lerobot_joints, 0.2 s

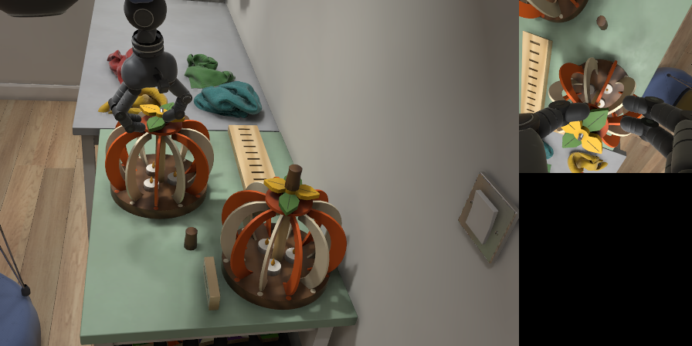R joints 111 44 -111 128 -68 5 -22, 618 -158 237, 7 13 -99, -96 -27 -11, 42, tips 0 -33 159, 15 32 160, -15 32 160. Torso joints 700. Base. Camera 579 -1170 830, 23 79 -57, 97 -19 13
{"j1.pos": 111.3, "j2.pos": 44.1, "j3.pos": -110.9, "j4.pos": 128.4, "j5.pos": -68.5, "j6.pos": 4.7, "j7.pos": -22.4, "grip.pos": 27, "thumb_x.pos": 0.0, "thumb_y.pos": -32.7, "thumb_z.pos": 158.8, "index_x.pos": 15.2, "index_y.pos": 31.7, "index_z.pos": 159.9, "middle_x.pos": -15.2, "middle_y.pos": 31.7, "middle_z.pos": 159.9, "t1.pos": 700.4, "forward.pos": 0.0, "left.pos": 0.0, "turn_left.pos": 0.0}

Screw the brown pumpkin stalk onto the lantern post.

{"j1.pos": 110.7, "j2.pos": 46.8, "j3.pos": -111.7, "j4.pos": 129.0, "j5.pos": -70.9, "j6.pos": 2.1, "j7.pos": 1.0, "grip.pos": 27, "thumb_x.pos": 0.0, "thumb_y.pos": -32.8, "thumb_z.pos": 158.8, "index_x.pos": 15.2, "index_y.pos": 31.5, "index_z.pos": 160.0, "middle_x.pos": -15.2, "middle_y.pos": 31.7, "middle_z.pos": 159.6, "t1.pos": 701.6, "forward.pos": 0.0, "left.pos": 0.0, "turn_left.pos": 0.0}
